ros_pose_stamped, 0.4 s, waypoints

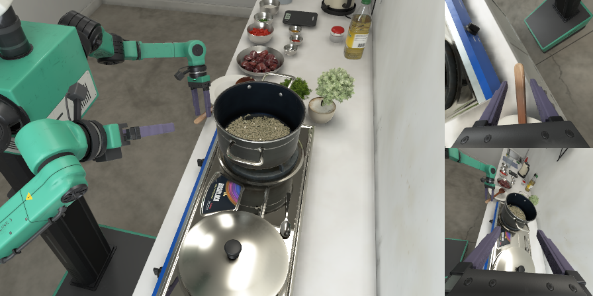R 389 -90 469, 33 78 -53, 90 -9 43, 80. L 317 413 63, 19 -43 -88, -84 38 -38, 50. Camera 678 -569 988, -19 65 -73, 97 25 -3
right_pose: {position: {x: 0.3887, y: -0.0904, z: 0.4691}, orientation: {x: -0.577, y: -0.657, z: -0.459, w: 0.154}}
right_gripper: {position: 0.0800}
left_pose: {position: {x: 0.3168, y: 0.4126, z: 0.0633}, orientation: {x: 0.499, y: -0.831, z: 0.243, w: 0.029}}
left_gripper: {position: 0.0495}

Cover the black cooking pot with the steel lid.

right_pose: {position: {x: 0.4318, y: -0.0981, z: 0.4081}, orientation: {x: -0.661, y: -0.581, z: -0.449, w: 0.155}}
right_gripper: {position: 0.0700}
left_pose: {position: {x: 0.3117, y: 0.3985, z: 0.1083}, orientation: {x: 0.579, y: -0.771, z: 0.255, w: 0.068}}
left_gripper: {position: 0.0395}
